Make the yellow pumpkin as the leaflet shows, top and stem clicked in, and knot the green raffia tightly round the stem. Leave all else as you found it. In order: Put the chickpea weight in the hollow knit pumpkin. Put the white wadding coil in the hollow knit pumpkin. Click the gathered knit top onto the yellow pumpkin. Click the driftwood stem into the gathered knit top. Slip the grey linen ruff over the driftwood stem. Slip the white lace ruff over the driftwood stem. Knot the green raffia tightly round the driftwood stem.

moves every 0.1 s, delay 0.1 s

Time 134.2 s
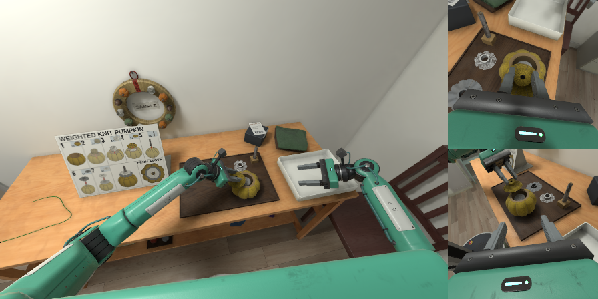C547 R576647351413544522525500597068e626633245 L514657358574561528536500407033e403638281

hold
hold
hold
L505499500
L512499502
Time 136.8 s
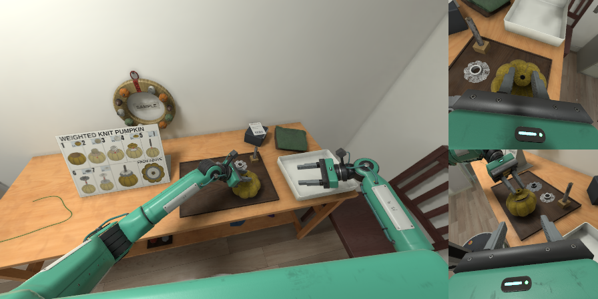C547 R576647352413544522525500597068e626633246 L526662361575560528535500406033e414639285

L499492498
L500493498
hold
hold
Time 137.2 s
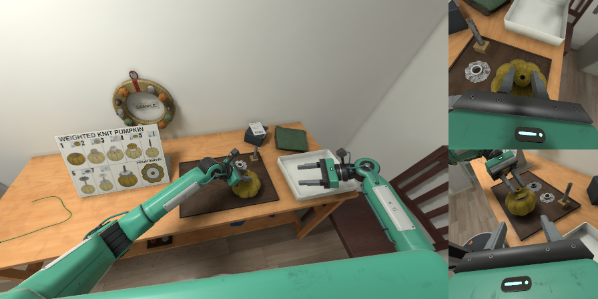C547 R576647351413544522525500597068e626633245 L526661361574561528535500406033e414639286

L499498499
L499500499
L499503499
L499504499
L499502498
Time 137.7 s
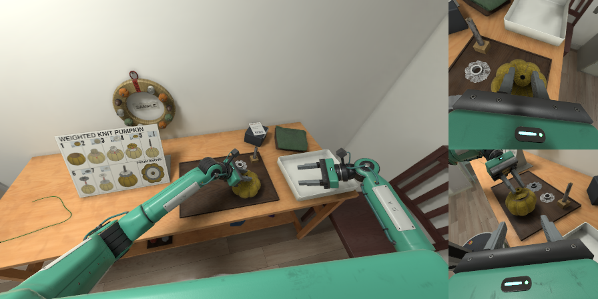C547 R576647351413544522525500597068e626633245 L526662361574561528535500406033e414639285

hold
hold
L499499499
L499499499500500500523
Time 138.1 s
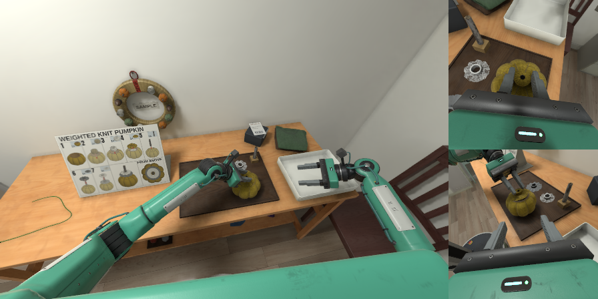C547 R576647351413544522525500597068e626633245 L526662361574561528535500406033e414639285

hold
hold
hold
hold
hold
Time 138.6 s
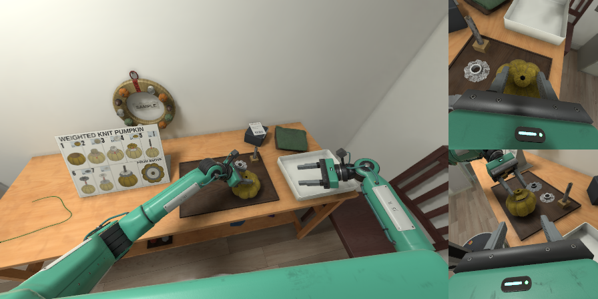C547 R576647351413544522525500597068e626633245 L526662361574561528535500406056e414639285

R496502505500501499480 L499493499
R491505512499502498500 L496487497
R485510524499503497500 L483486491501498498500
R479515534499505497500 L470488483501496497500
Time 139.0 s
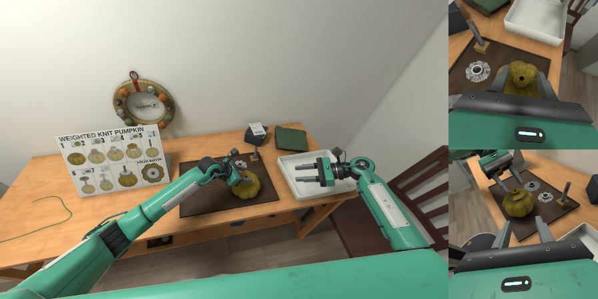C547 R572650357415546524527500596048e624634250 L523658359575560529536500407056e410639284

R475517539499506496500 L461490478502494496500
R475518541499506495500 L458490476502494496500
R475519542498506495500e476508538 L458490475502495496500
R475519543498507495500e473508538 L458490476502495496500
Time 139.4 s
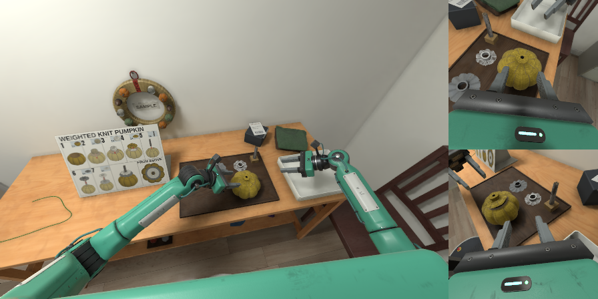C547 R564657372419551529534501594048e619636261 L509655351575556536543501410056e399641274

R475519543499507495500e472505537 L458490476502494496500
R475519543499507494500e472502537 L458490476502494496500
R476518540499507494500e471500536 L458490475503495496500
R478517537499506495500 L458490476502495496500
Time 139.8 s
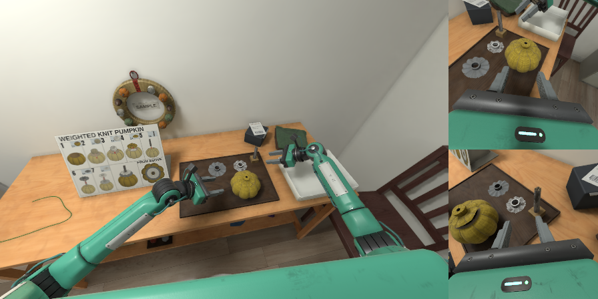C547 R553666393427558536544500590048e605639281 L488650340574549545552501414056e379638253

R483512528499505497500 L461490477502495496500
R490508518499503498500 L465491479502495496500
R496503507500502498500 L474494484502496497500
R499500501 L484496490
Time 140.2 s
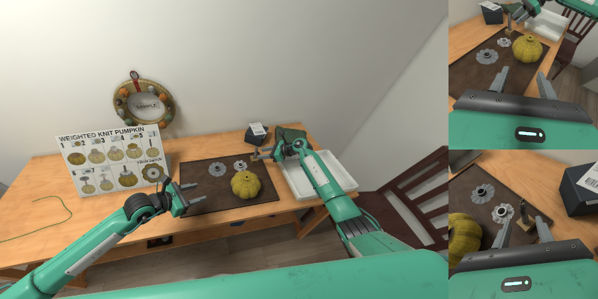C547 R549670402431561539549500587048e599638288 L473647332573544552558500418056e367632238

L493498495500499499500
L498499499
hold
hold
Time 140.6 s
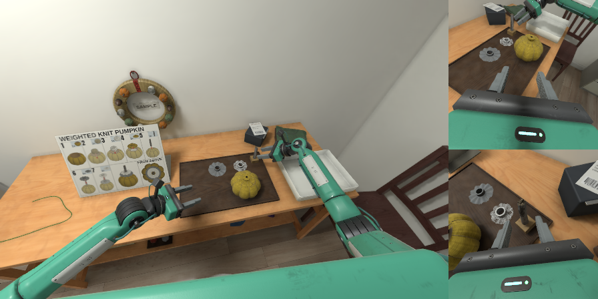C547 R548671402431561539549500587048e599638288 L471647331573544552558500419056e365630237

hold
hold
R501499499 L501499499
L502500499
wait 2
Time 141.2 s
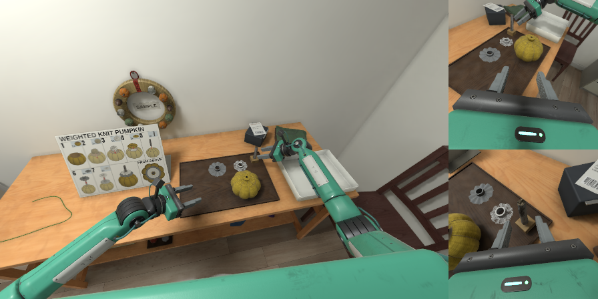C547 R549671402431561539549500587048e599638288 L472647331573544552558500419056e365631237

hold
R497501500
R492504503
R486508506
R483510508
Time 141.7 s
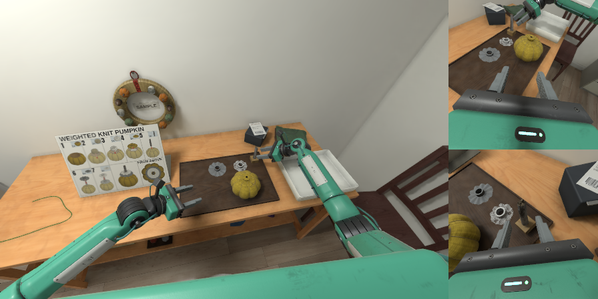C547 R546672404431561539549500587048e596638290 L472647331573544552558500419056e365631237

R486509507
R490506505
L500499498
hold
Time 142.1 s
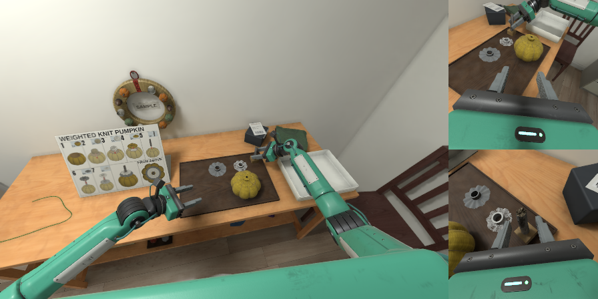C547 R541676407431561539549500587048e593638293 L472647331573544552558500419056e365631237

R500499498
hold
R500499499500500500460
R500499500500500500460
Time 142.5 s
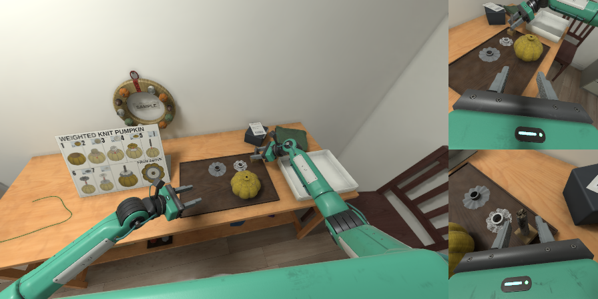C547 R541676407431561539549500587048e592638293 L472647331573544552558500419056e365631237

R500499499500500500460
R500499499500500500475
hold
hold
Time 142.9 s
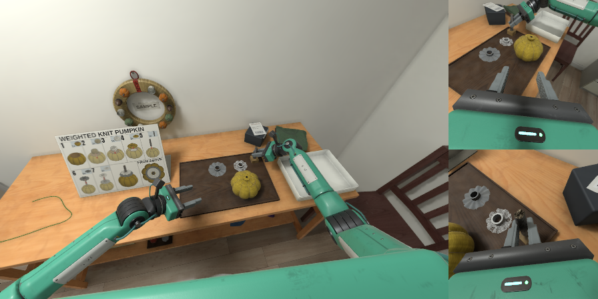C547 R541676407431561539549500587016e592638293 L472647331573544552558500419056e365631237

hold
hold
R500492499
R500486498
R499481492
